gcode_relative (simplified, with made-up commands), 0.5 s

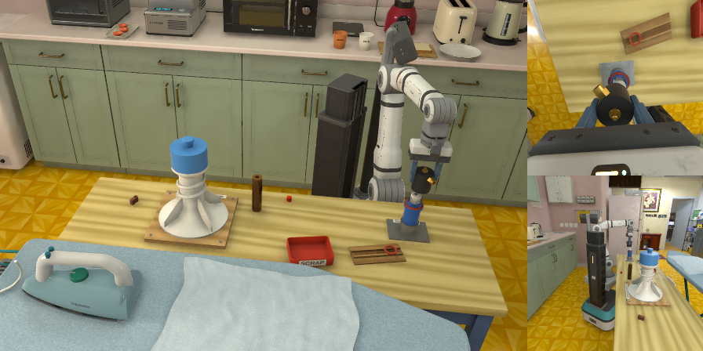R 222 -184 198, 0 0 -100, -88 -48 0, 55. Base. Camera 538 -1452 1028, -48 67 -57, 81 59 2

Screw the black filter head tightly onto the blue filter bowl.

G91 G1 X0.7 Y0.9 Z-0.4 A0.0 B0.0 C0.5 S44.8
M100 (base) 2.3 -0.4 -3.4
